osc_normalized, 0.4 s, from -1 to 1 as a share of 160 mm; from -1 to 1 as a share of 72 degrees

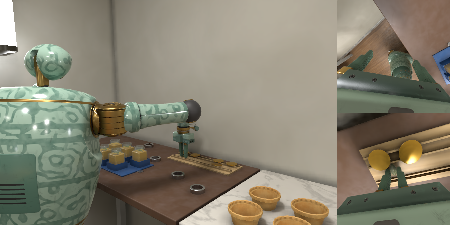R 535 -478 20, 0 0 -100, -65 -76 0, 18. L 481 236 154, 0 -1 -100, 0 -100 1, 110. Base. Camera -772 -491 435, 99 7 -14, 6 -100 -2

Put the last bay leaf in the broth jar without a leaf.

[0.002, 0.044, 0.149, -0.001, 0.001, 0.025, 0.69, 0.000, 0.000, 0.000, 0.000, 0.000, 0.000, -1.00, 0.000, 0.000, 0.000]
